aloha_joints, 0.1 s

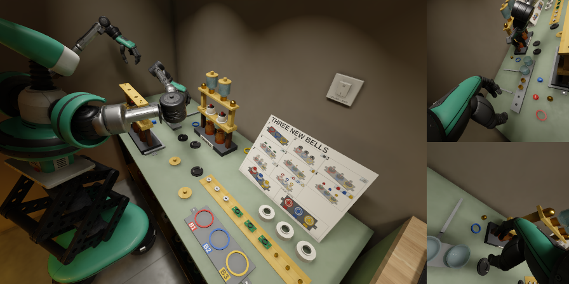R joints 111 53 -86 106 59 -109 86, 555 -279 931, -13 -12 -98, 71 -70 0, 43, tips 15 18 125, 24 76 125, 6 76 125, -10 40 66, -21 39 60. L joints 109 27 -54 65 94 -93 -26, 620 99 1083, 1 0 -100, -39 92 0, 43, tips 15 -18 125, 24 -76 125, 7 -76 126, -10 -40 66, -22 -39 59. Torso joints 149. Base. Camera -256 -843 1443, 72 31 -62, 43 -90 4
[1.897, 0.464, -0.938, 1.127, 1.640, -1.621, -0.458, 0.45, 0.015, -0.018, 0.125, 0.024, -0.076, 0.125, 0.007, -0.076, 0.126, -0.010, -0.040, 0.066, -0.022, -0.039, 0.059, 1.941, 0.927, -1.506, 1.856, 1.033, -1.906, 1.504, 0.45, 0.015, 0.018, 0.125, 0.024, 0.076, 0.125, 0.006, 0.076, 0.125, -0.010, 0.040, 0.066, -0.021, 0.039, 0.060, 0.149, 0.000, 0.000, 0.000]

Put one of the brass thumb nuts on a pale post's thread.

[1.897, 0.463, -0.938, 1.126, 1.641, -1.620, -0.459, 0.45, 0.015, -0.018, 0.125, 0.024, -0.076, 0.125, 0.007, -0.076, 0.126, -0.010, -0.040, 0.066, -0.021, -0.040, 0.059, 1.941, 0.781, -1.544, 1.638, 1.009, -1.869, 1.500, 0.45, 0.015, 0.018, 0.125, 0.024, 0.076, 0.125, 0.006, 0.076, 0.125, -0.010, 0.040, 0.065, -0.021, 0.039, 0.059, 0.149, 0.000, 0.000, 0.000]
